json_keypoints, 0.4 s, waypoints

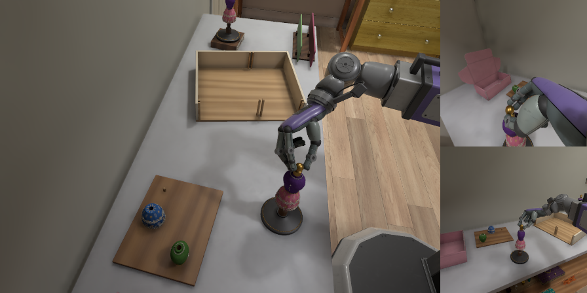R 613 52 216, -15 69 -70, 96 26 5, 18, tips 15 31 122, 24 65 123, 6 64 123, -8 30 72, -18 31 64. Camera 745 487 730, 6 -66 -75, -99 -13 4
{"arm": {"points": [631.9, -31.1, 300.7, 595.1, 46.9, 215.2, 631.6, 57.0, 217.1], "thumb": [15.1, 31.5, 121.9], "index": [24.2, 64.6, 122.7], "middle": [6.3, 64.2, 122.6], "ring": [-8.3, 29.8, 71.7], "little": [-18.1, 30.9, 64.1]}}

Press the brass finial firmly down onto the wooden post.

{"arm": {"points": [630.1, -30.5, 302.6, 591.7, 46.6, 216.2, 633.9, 57.9, 218.5], "thumb": [15.1, 27.9, 121.9], "index": [24.3, 66.1, 122.7], "middle": [6.4, 67.6, 122.6], "ring": [-8.3, 31.0, 75.9], "little": [-18.1, 31.0, 68.1]}}
